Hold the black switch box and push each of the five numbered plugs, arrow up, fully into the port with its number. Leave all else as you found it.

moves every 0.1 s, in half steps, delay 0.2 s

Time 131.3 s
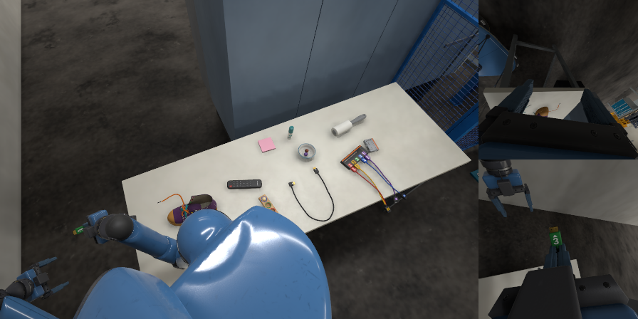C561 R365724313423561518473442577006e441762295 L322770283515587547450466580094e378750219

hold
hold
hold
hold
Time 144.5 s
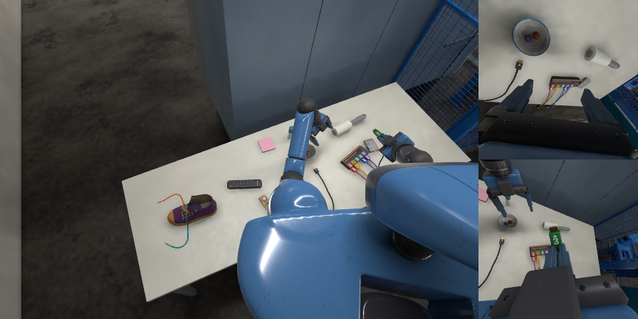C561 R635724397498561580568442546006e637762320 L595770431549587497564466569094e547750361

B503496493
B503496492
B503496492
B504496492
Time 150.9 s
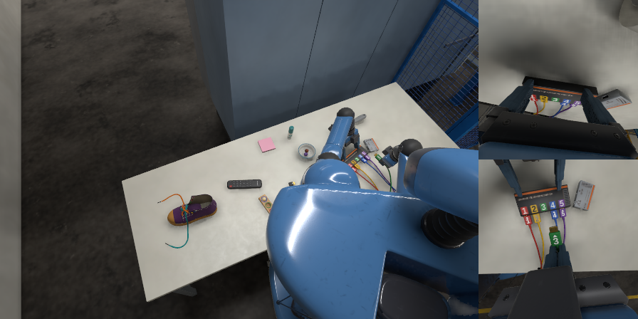C561 R660785400502597524578484560006e656763314 L637806427530588463579499562092e585742379

R491586509476500501500
R493566507482500500500
R497536506490500501500
hold
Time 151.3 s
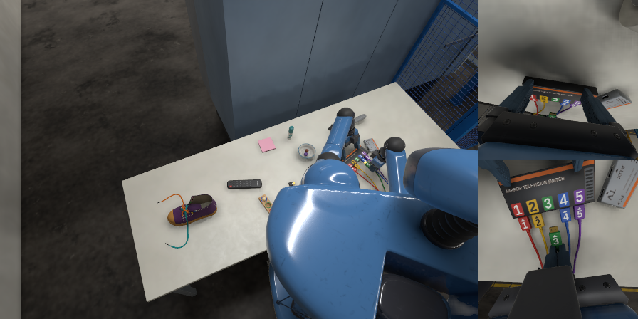C561 R657805402500600502578498562006e655759322 L637806427530588463579499562092e585742379

R502500502
hold
hold
hold
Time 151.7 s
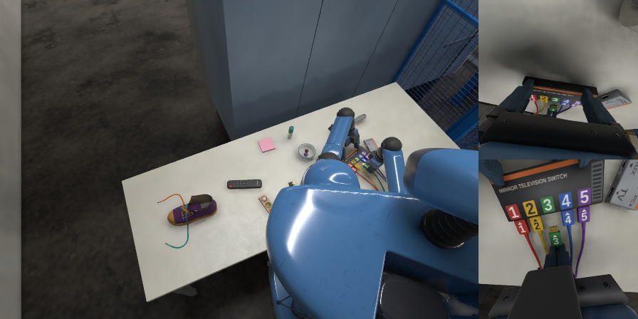C561 R657808402500600500578500562006e655758324 L637806427530588463579499562092e585742379

R504502504
R505502507
hold
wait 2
R495506508
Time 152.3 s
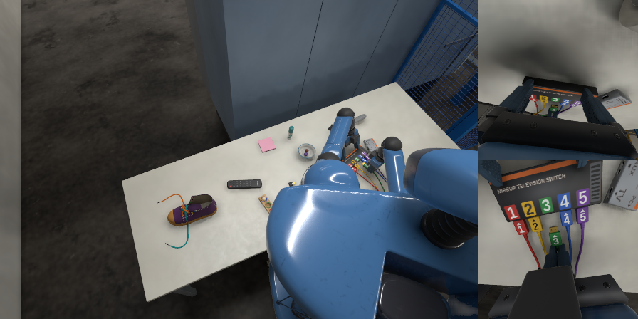C561 R657808403500600500578500562006e655758324 L637806427530588463579499562092e585742379

R491512513500498500500
R488514515 L502534484498500500500
R488512515
R491508513
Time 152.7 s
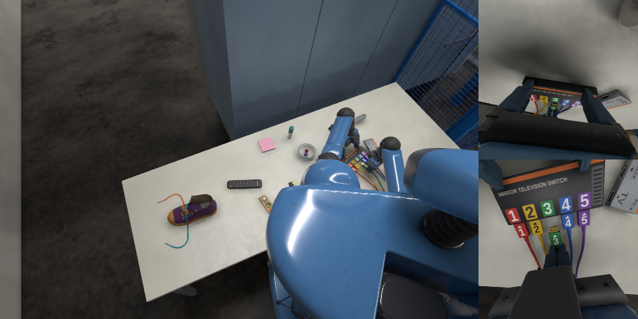C561 R656809404500600500578500563006e655757325 L637806427530588463579499562092e585742379

R495504512
R495500512502500502500
R495500512
R497500510
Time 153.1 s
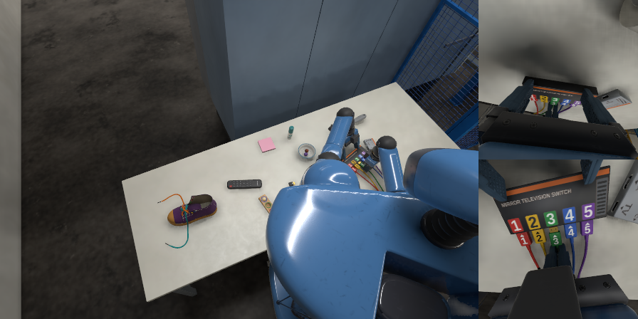C561 R654810406500600500578500563006e654756327 L637806427530588463579499562092e585742379

R497500508
hold
hold
R495498512
R492498515504498502500 L504534482
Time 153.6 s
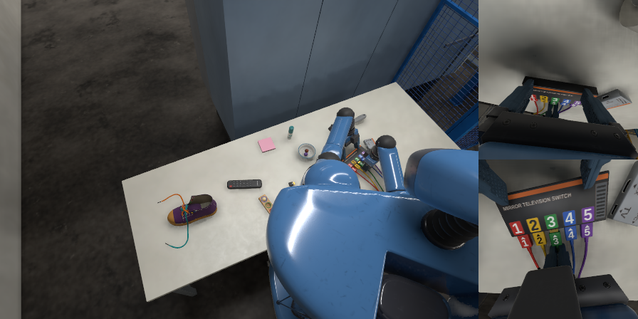C561 R653810407500600500578500563006e654756328 L637806427530588463579499562092e585742379

R488496519506498503500
R486494523 L504534480
R486496523506498505500
R490498515
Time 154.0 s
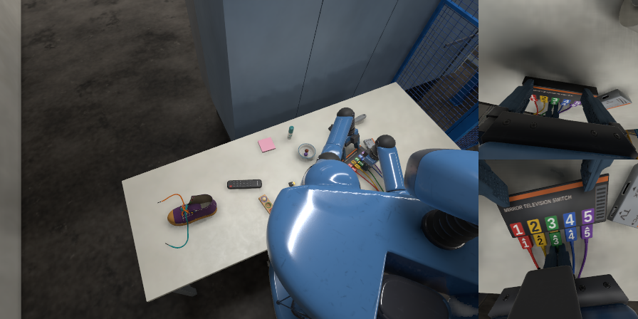C561 R652810408500600501578499563006e653755329 L637806427530588463579499562092e585742379

R497500508502500502500 L504534482
R504502500498502500500
R504502498 L502534484
hold
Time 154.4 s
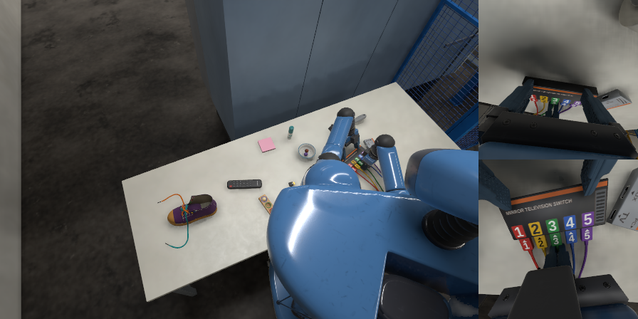C561 R652810408500600501578500563006e653755329 L637806427530588463579499562092e585742379

hold
R504502500498500500514
hold
hold
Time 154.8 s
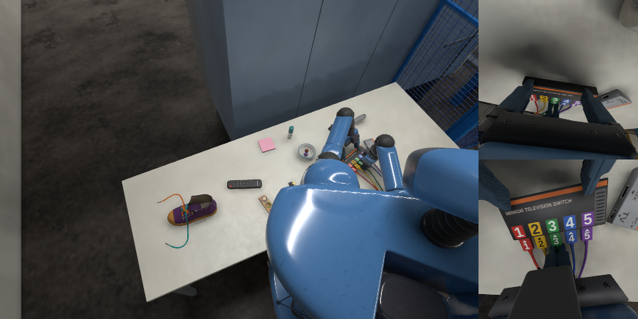C561 R652810408500600501578500563006e653755328 L637806427530588463579499562092e585742379

hold
hold
hold
R502490500 L501526488
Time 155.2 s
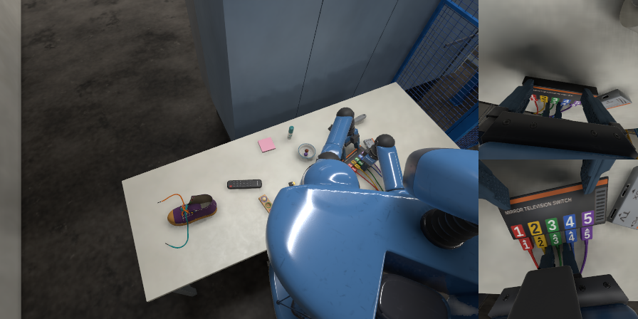C561 R652810408500600500578500563020e654755328 L637806427530588463579499562092e585742379

R504466498 L499510494
R505440492506500501540 L498486500
R506420485516500500540 L496456504
R504420476520500500540 L493432509
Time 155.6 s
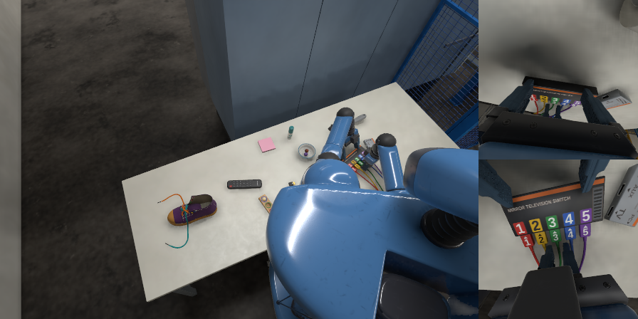C561 R653807407500600500578500563020e654755328 L637806427530588462579499562093e585742378

R503432474518500500540 L487430511
R500456480512500499540 L487448511
R499484492506500501540 L493478507
R500500500500500500540 L500498504
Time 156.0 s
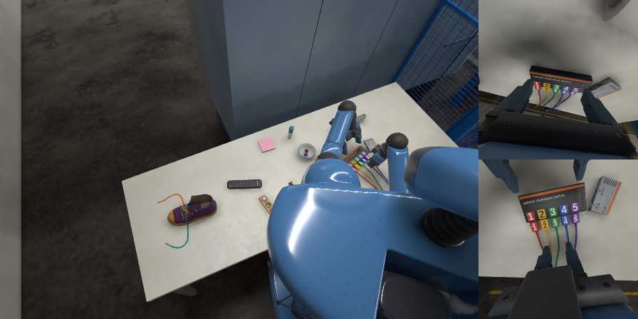C561 R654790403500599513578492562037e654760321 L635794429530588463579500562094e584742379

R502502502498500500528
hold
L500498498
hold
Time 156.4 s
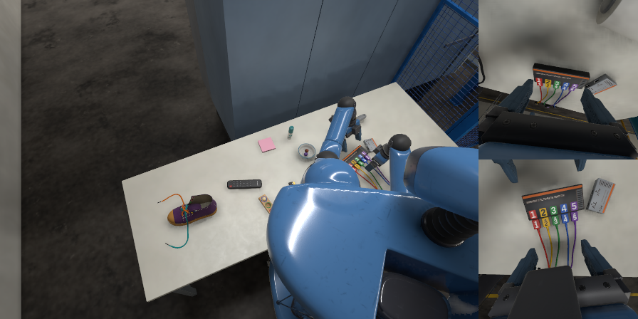C561 R654788403500599515578490562093e654761320 L634792430530588462579500562094e583742379

hold
hold
hold
hold
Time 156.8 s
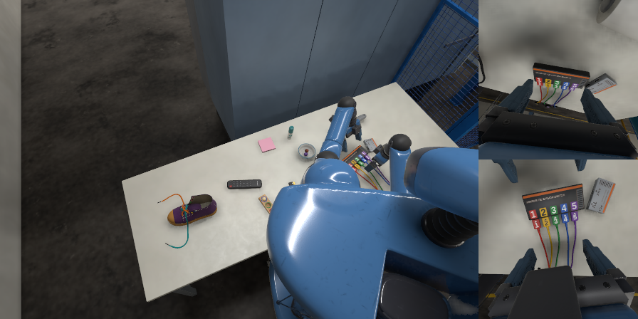C561 R654788402500599515578490562094e654761320 L634791430530588462579500562094e583742380

hold
R498500498
R496500496
R498500498
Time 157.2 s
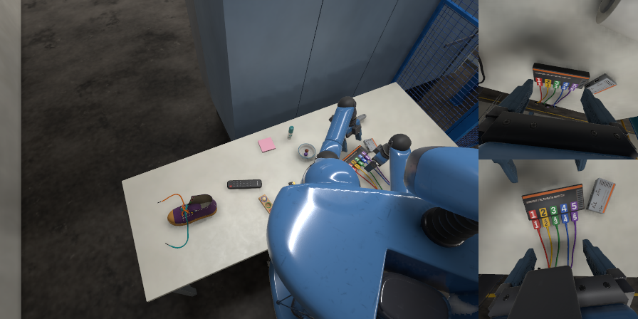C561 R654788402500599515578490562094e654761320 L634791430530588462579500562094e583742380

hold
hold
hold
hold
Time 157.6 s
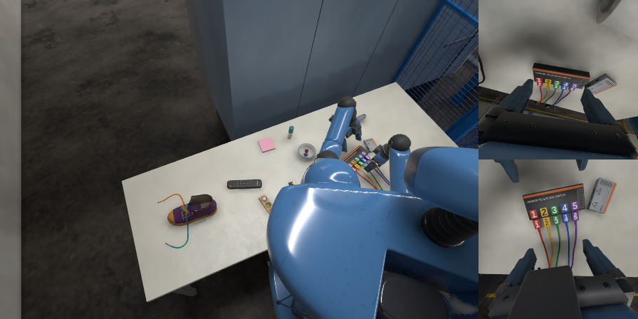C561 R653788402500599515578490562094e654761319 L634791430530588462579500562094e583742380

hold
hold
hold
hold
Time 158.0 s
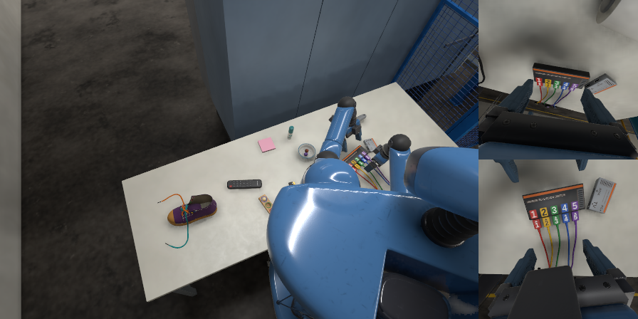C561 R654788402500599515578490562094e654761319 L634791430530588462579500562094e583742380

hold
hold
hold
hold
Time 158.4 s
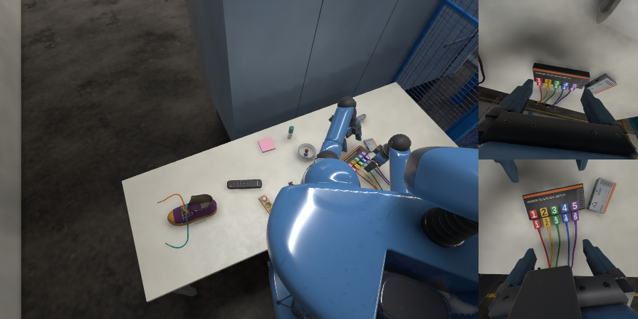C561 R654788402500599515578490562094e654761319 L634791430530588462579500562094e583742380

done
